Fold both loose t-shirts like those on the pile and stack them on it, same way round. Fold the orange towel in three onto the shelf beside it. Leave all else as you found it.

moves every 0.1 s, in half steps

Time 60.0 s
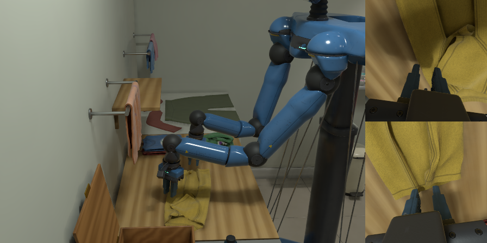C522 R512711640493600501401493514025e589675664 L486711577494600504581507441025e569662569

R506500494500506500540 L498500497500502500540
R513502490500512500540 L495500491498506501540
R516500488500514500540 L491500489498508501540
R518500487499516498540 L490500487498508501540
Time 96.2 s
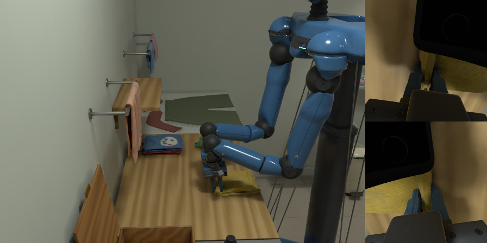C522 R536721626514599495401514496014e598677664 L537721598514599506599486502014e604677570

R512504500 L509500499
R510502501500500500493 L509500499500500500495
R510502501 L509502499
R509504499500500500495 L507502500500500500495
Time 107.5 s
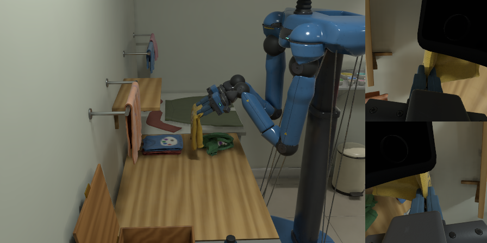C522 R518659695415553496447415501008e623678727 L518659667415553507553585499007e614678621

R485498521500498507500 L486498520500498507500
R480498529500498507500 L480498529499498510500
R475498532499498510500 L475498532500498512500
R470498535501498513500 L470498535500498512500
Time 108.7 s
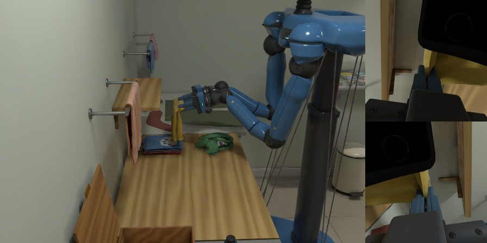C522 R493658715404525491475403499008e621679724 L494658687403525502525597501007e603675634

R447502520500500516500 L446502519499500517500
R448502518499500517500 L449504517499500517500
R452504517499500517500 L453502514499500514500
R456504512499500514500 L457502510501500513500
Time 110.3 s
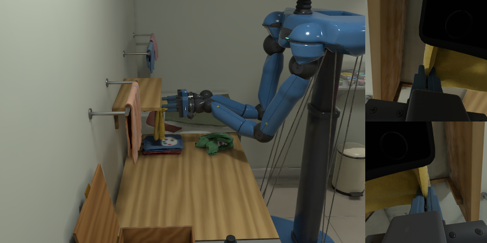C522 R473660721400505492495400500007e608678724 L474660693400505502505600500007e592671640

hold
hold
L500500500
hold
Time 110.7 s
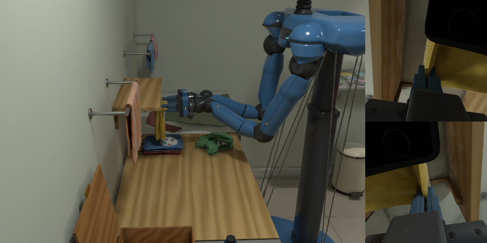C522 R473660721400505492495400500007e608678724 L474660692400505502505600500007e592671640

hold
hold
hold
hold
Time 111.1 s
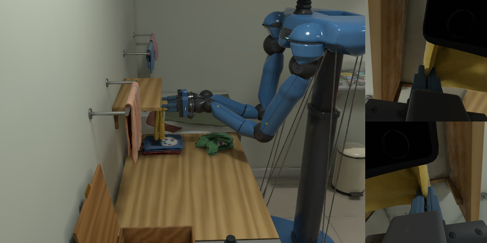C522 R473660721400505492495400500007e608678724 L474660692400505502505600500007e592671640

hold
hold
hold
hold
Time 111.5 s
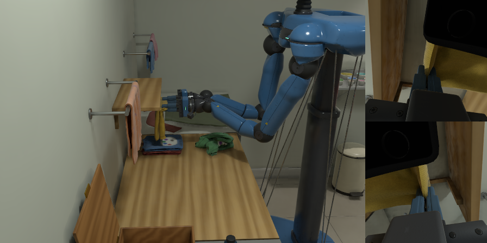C522 R473660721400505492495400500007e608678724 L474660692400505502505600500007e592671640

hold
hold
hold
hold
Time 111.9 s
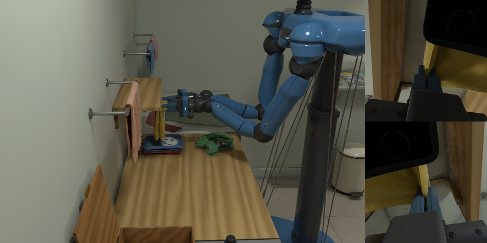C522 R473660721400505492495400500007e608678724 L474660692400505502505600500007e592671640

hold
hold
hold
hold
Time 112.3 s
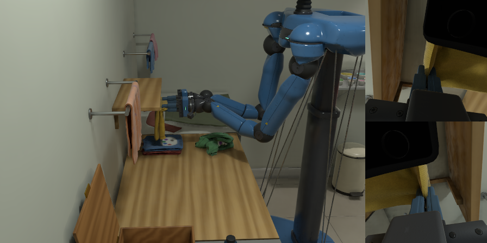C522 R473660721400505492495400500007e608678724 L474660692400505502505600500007e592671640

hold
hold
R493500500 L493498500
R483500499 L485498498
R478500499 L477500497499500503500
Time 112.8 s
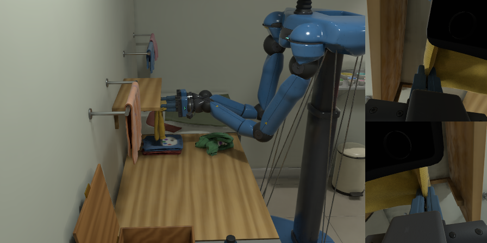C522 R471660721400505492495400500007e607678724 L472660692400505502505600500007e591670640

R477498500 L474500499
R472500500499500503500 L473500498
R469500500 L471500499
R468500498 L468500498
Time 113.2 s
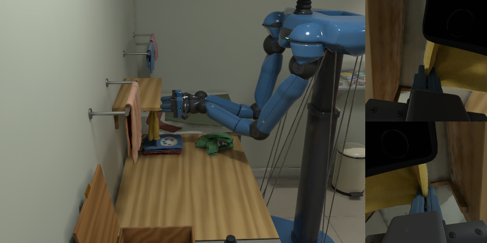C522 R466660721400504491496400500007e601677724 L467660692400505502505600500007e587668642

R467502499501500502500 L466502497
R463504501 L464504498499500503500
R462506499 L462506499
R462514499 L461512498
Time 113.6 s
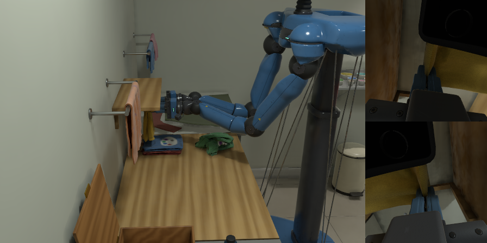C522 R458661720400504491496400500007e594676724 L459661692400504502504600500007e581665644

R462520499 L461520498
R465526500 L464526498
R469532500 L468530498502500499500
R474538499501500497500 L476538498501500497500
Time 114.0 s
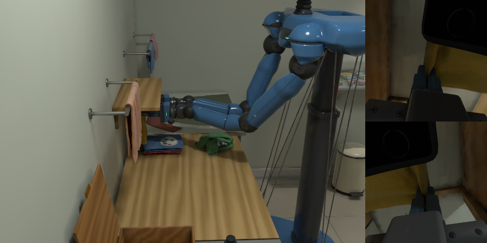C522 R449667720400504491496400500007e587674724 L449667692400504502504600500007e575660646

R483540499500500493500 L485542498500500496500
R500542500499500491500 L500542500501500490500
R514540501500502488500 L514540501500500488500
R527534502500502488500 L526534501500500488500
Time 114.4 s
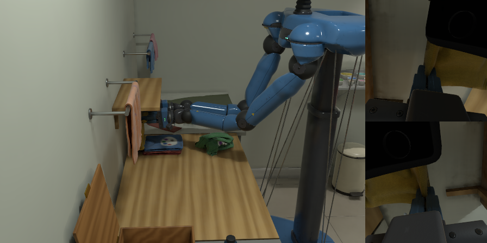C522 R448677720401511492489401500007e586673724 L449676692401510502510599500007e573659647

R532530502500500488500 L532530499502500487500
R532528502502500487500 L533526501501500486500
R531522500502500487500 L531524500499500487500
R529520501500500488500 L529520501500500488500
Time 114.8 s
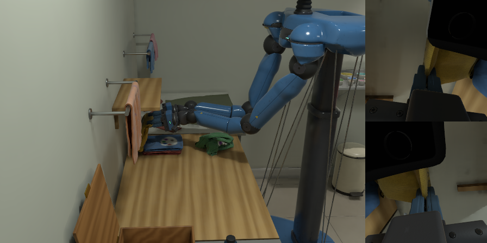C522 R455683720402520492480402499007e592675724 L456682692402521502521598500007e578663645

R529518501500500488500 L528518500501498490500
R526512501501500490500 L526512501499498491500
R526512501499500491500 L526512501499500491500
R522508501500500493500 L523508500500500493500
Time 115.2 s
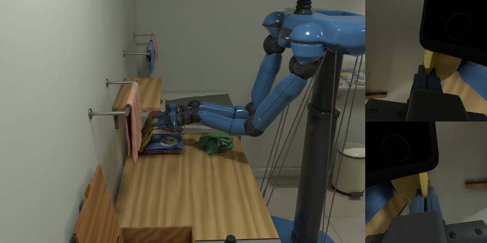C522 R461686720404528492472404499007e596676724 L461686692404528502528596501007e582666644

R519506500501500495500 L519506500501500495500
hold
R503500501499500498500 L503500501
L500500500499500498500
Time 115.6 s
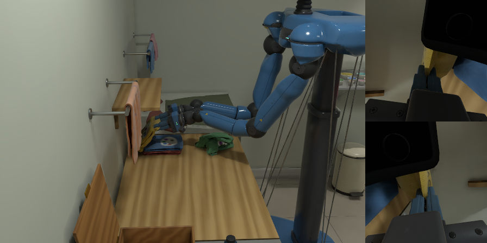C522 R463687721405530492470405499007e598677724 L464687692405530502530595501007e584667643

hold
hold
hold
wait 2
R507504500501500497500 L506502499501500497500
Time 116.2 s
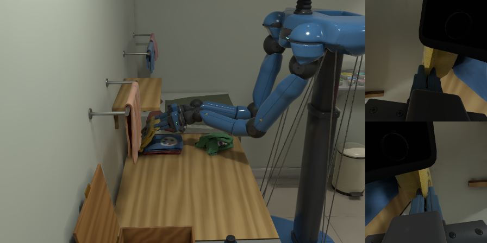C522 R463687721405531492469405499007e598677724 L464687692405531502531595501007e584666643

R514508501501500495500 L513506499501500495500
R519510500500500493500 L519510500500500493500
R522512501499500491500 L523514500500500493500
R524514502499500491500 L526516501499500491500
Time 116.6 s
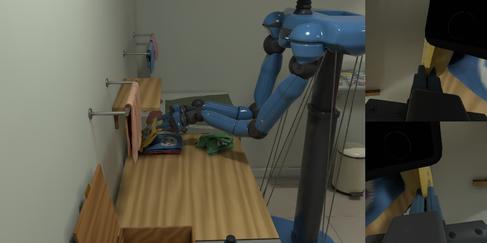C522 R467689721407535492465406499007e601677724 L468689692406535502535594501007e586668642

R526516501501500490500 L528516500500498488500
R531518500501500490500 L529518501500498488500
R533520501500500488500 L531520500500500488500
R533520501500500488500 L533520501502500487500
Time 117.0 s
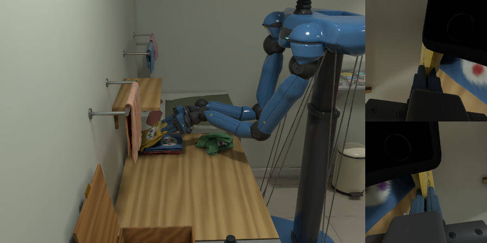C522 R473693721410542492458409499007e606678724 L474693692410543502543590501007e589669641

R533522501502500487500 L535522500500500488500
R532520502502500487500 L533522501500500488500
R532522502499500487500 L531520500500500488500
R531520500500500488500 L531518500500500488500
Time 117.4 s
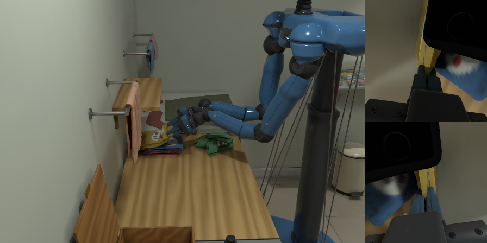C522 R480698721414551492449414498007e610678724 L481698693414551502551586501007e593671639

R528518500501500490500 L528518500501500490500
R526516501499500491500 L526516501501500490500
R522514501499500491500 L523516500499500491500
R519512500500500493500 L519512500500500493500
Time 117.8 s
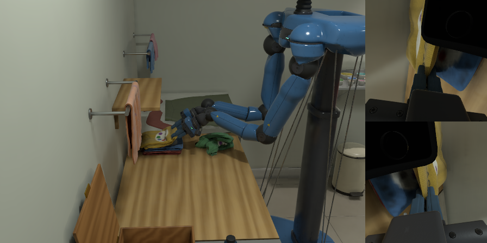C522 R486702721418556492444417498007e614679724 L487702693418556502557582502007e595672638

R514510501501500495500 L513508499501500495500
R507506500 L507504500
hold
hold
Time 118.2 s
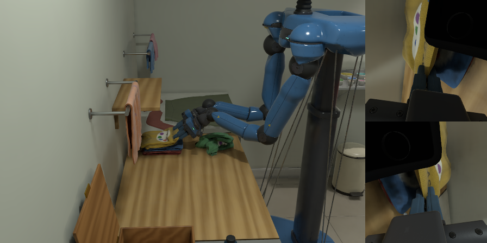C522 R488703721419558492442419498007e615679724 L489703693419558503558581502007e596673638

hold
L499500498499500498500
hold
hold
R505500501501500497500 L505502501
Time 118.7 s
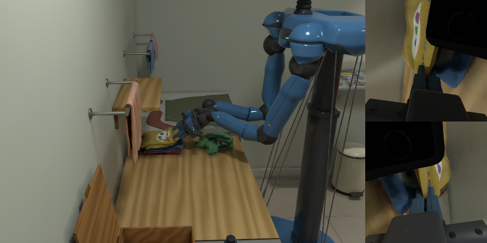C522 R488703721419558492442419498007e615679724 L489703693419559503559581502007e596673638

R510502501500500496500 L510504501501498497500
R513506502500502496500 L514504501500498496500
R515506502500502496500 L514506501500500496500
R517508501500500496500 L517508501501500495500
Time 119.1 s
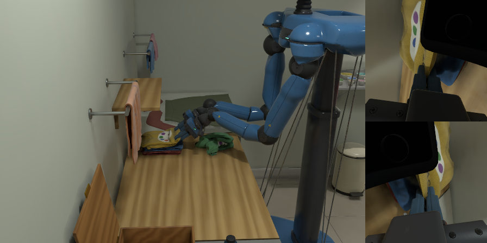C522 R491704722421561492439420498007e616679724 L491704693420560502560580502007e597673638

R517508501500500496500 L519508500501500495500
R517508501501500495500 L517506501500500496500
R515506502501500495500 L514506501500500496500
R513504502500500496500 L513506502500500496500
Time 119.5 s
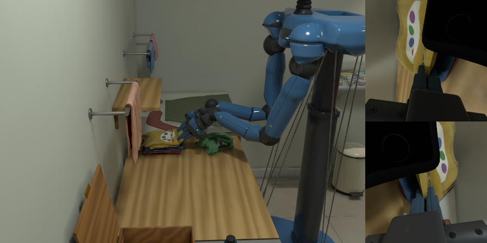C522 R494706722423563493437423498007e619679724 L495706694422563502563578502007e598673637

R510504501 L510506501500500496500
R507504500
R503502501 L502500499
hold
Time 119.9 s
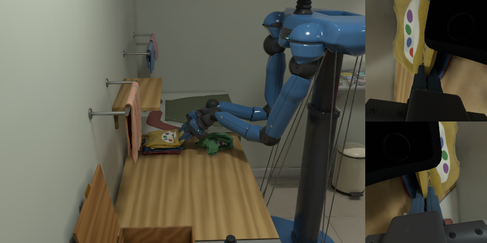C522 R496707722423564492436423498007e620679724 L496707694423564502564577502007e599674637

hold
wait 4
R498496501500500500508 L497496499500500500509
R496492500500500500517 L496492500500500500517
R494492501 L495492499
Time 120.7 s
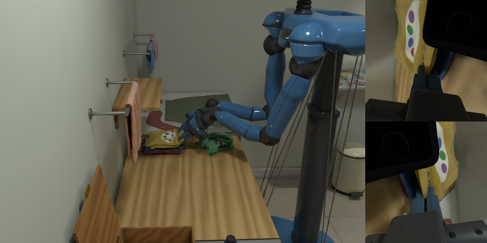C522 R495706722423564492436423498007e619679724 L496706694423564503564577502009e599673637

R493492500501500497525 L495492499500500500525
R495492499 L493492500
R495494499500500500500 L496492500
R497496499 L497496499
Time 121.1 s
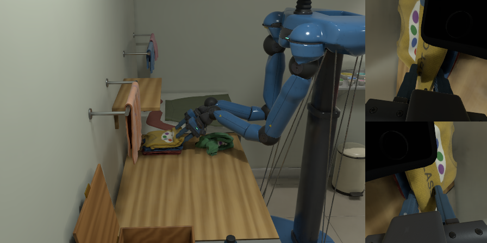C522 R493705722424564493436424498032e617679724 L495704694423564503564577502032e598673637

R503498501 L502498499
R512498500 L512500500
R522498501 L523498503501500497500
R531494500501500497500 L532496502
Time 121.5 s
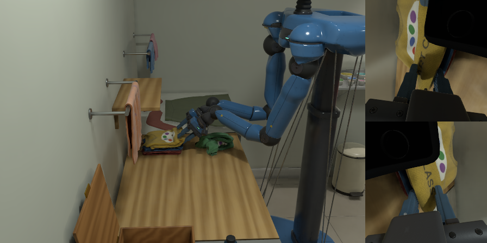C522 R497704722424565492435424498032e620679724 L498704694424565503565576502032e599674637

R538494501500500496500 L536492502501500497500
R538490501500500496500 L539490500500500496500
R538486501500500496500 L538486501500500496500
R536480502500500493500 L536482502500500493500
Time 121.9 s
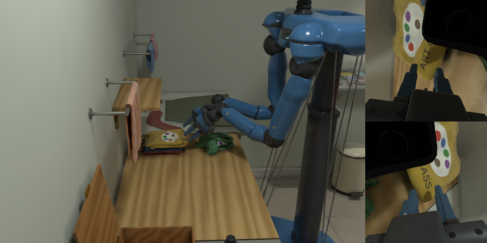C522 R505702722427567492433426498032e626678723 L506701694426567503567574502032e603675635

R535476500500500493500 L535476500499500491500
R531470498500500493500 L529470499500500493500
R527464495499500491500 L527466498500500493500
R521462497500500493500 L523462495500500493500
